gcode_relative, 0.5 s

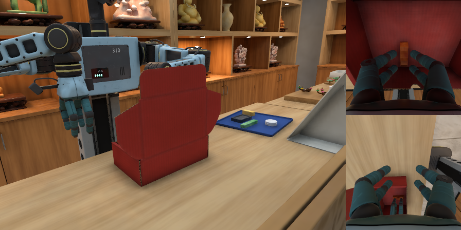R 433 -226 150, 0 0 -100, -100 0 0, 50, tips 18 -33 131, 19 33 131, -19 33 131, -19 -33 131. L 463 16 49, 0 0 -100, 2 -100 0, 26, tips 19 21 131, 19 -21 131, -19 -21 131, -19 21 131. Base. Camera 1047 -365 342, -77 57 -28, 60 80 -4

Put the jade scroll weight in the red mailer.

T1 G91 G1 X-0.1 Y-0.5 Z-0.1 A0.0 B0.0 C0.0 S50.1
T2 G91 G1 X2.9 Y68.7 Z44.6 A0.0 B0.0 C0.0 S35.4
T2 M100 (thumb) 0.0 5.1 0.0
T2 M100 (index) 0.0 -4.9 0.1
T2 M100 (middle) 0.0 -5.8 0.1
T2 M100 (ring) 0.0 5.8 0.1
